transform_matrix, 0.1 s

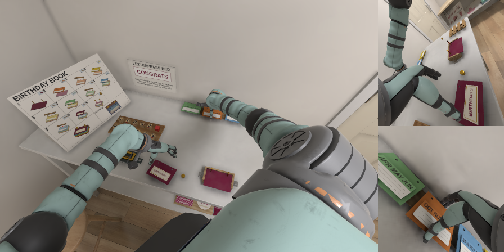R 491 -597 823, 0 0 -100, 56 -83 0, 72, tips 13 -4 104, 18 81 105, 4 81 105. L 379 -194 904, 0 0 -100, 34 94 0, 81, tips 13 10 103, 18 -89 104, 3 -90 105. Base. Head -40 49. Camera 65 -53 1499, 49 -42 -76, -64 -77 1
right matrix: 0.827 0.562 -0.001 0.491 0.562 -0.827 0.002 -0.597 0.000 -0.002 -1.000 0.823; gripper: 0.072; thumb: 0.013 -0.004 0.104; index: 0.018 0.081 0.105; middle: 0.004 0.081 0.105
left matrix: -0.941 0.339 0.001 0.379 0.339 0.941 0.000 -0.194 -0.001 0.000 -1.000 0.904; gripper: 0.081; thumb: 0.013 0.010 0.103; index: 0.018 -0.089 0.104; middle: 0.003 -0.090 0.105
base: 0.000 0.000 0.000
head: -0.698 0.850

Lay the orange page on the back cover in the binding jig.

right matrix: 0.827 0.562 -0.001 0.490 0.562 -0.827 0.002 -0.597 0.000 -0.002 -1.000 0.823; gripper: 0.057; thumb: 0.013 -0.002 0.105; index: 0.018 0.077 0.105; middle: 0.004 0.079 0.105
left matrix: -0.941 0.339 0.001 0.379 0.339 0.941 0.000 -0.194 0.000 0.000 -1.000 0.904
head: -0.697 0.851
